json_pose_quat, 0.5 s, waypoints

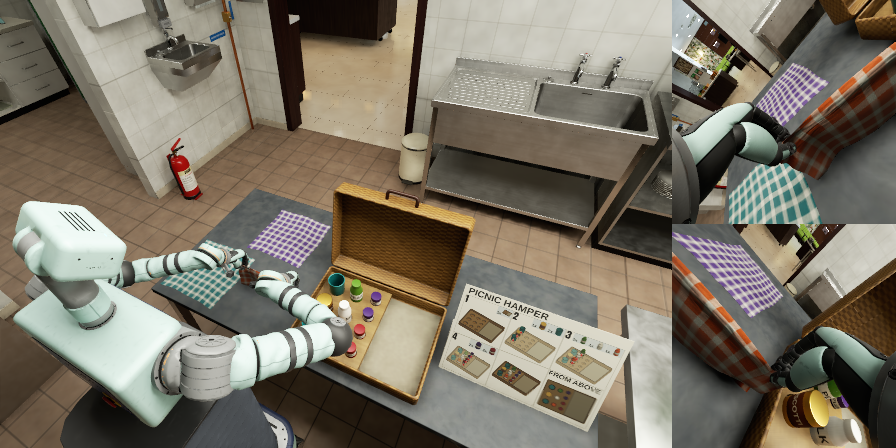R 460 -104 913, 6 0 -100, 100 0 6, 0, tips 11 31 104, 17 40 105, 5 41 104. L 461 116 914, 6 0 -100, -100 0 -6, 0, tips 14 -37 102, 16 -49 105, 3 -44 104. Base. Camera -100 -620 1944, 62 36 -70, 46 -89 -5
{"right": {"position": [0.460, -0.104, 0.913], "rotation": [0.022, 0.705, 0.708, 0.023], "gripper": 0.000, "thumb": [0.011, 0.031, 0.104], "index": [0.017, 0.040, 0.105], "middle": [0.005, 0.041, 0.104]}, "left": {"position": [0.461, 0.116, 0.914], "rotation": [0.021, -0.706, 0.707, -0.024], "gripper": 0.000, "thumb": [0.014, -0.037, 0.102], "index": [0.016, -0.049, 0.105], "middle": [0.003, -0.044, 0.104]}, "base": [0.000, 0.000, 0.000]}

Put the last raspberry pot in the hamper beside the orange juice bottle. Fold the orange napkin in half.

{"right": {"position": [0.401, -0.106, 0.858], "rotation": [0.060, 0.704, 0.705, 0.062], "thumb": [0.015, 0.053, 0.095], "index": [0.016, 0.028, 0.099], "middle": [0.004, 0.035, 0.101]}, "left": {"position": [0.402, 0.115, 0.860], "rotation": [0.064, -0.705, 0.704, -0.065], "thumb": [0.015, -0.050, 0.097], "index": [0.016, -0.035, 0.100], "middle": [0.004, -0.040, 0.102]}}
